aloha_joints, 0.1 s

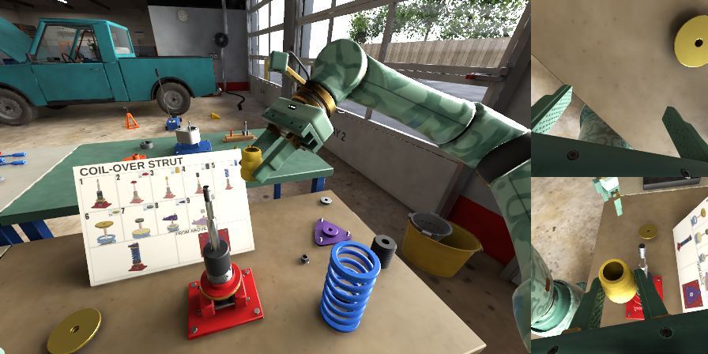R joints 120 67 -79 106 -68 88 -69, 489 -199 354, 3 78 -63, 100 -5 0, 36. L joints 119 53 -103 114 127 -101 112, 501 239 138, 0 0 -100, 35 -94 0, 110. Torso joints 177. Base. Head -33 30. Camera 219 -49 513, 73 -47 -50, -54 -84 0
[2.075, 0.919, -1.793, 1.981, 2.216, -1.770, 1.949, 1.00, 2.103, 1.168, -1.371, 1.850, -1.186, 1.535, -1.207, 0.33, 0.177, 0.000, 0.000, 0.000, -0.568, 0.518]

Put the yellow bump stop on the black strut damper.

[2.074, 0.920, -1.793, 1.980, 2.216, -1.769, 1.947, 1.00, 2.096, 1.145, -1.370, 1.844, -1.187, 1.514, -1.190, 0.00, 0.177, 0.000, 0.000, 0.000, -0.567, 0.518]
